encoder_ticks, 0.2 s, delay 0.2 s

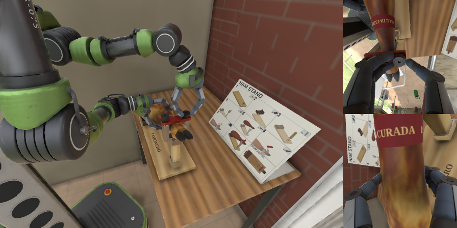R joints -44 -21 89 -96 -72 -86, 408 -203 192, 57 -53 -63, -70 9 -71, 78, tips 0 -43 145, 12 50 147, -12 55 146. L joints -61 30 72 -1 -63 -161, 369 -340 309, -16 -8 -98, 69 -72 -5, 24, tips 0 22 145, 12 -21 146, -12 -19 147. Torso joints 825. Base. Camera -18 -585 646, 62 50 -61, 63 -78 0
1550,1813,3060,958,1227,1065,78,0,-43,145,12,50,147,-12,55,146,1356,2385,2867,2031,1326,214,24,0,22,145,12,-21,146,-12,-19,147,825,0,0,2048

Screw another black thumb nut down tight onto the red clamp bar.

1546,1808,3075,968,1222,1053,64,0,-14,139,12,19,143,-12,21,143,1319,2373,2934,1887,1226,411,40,0,29,145,12,-27,146,-12,-28,147,826,0,0,2048
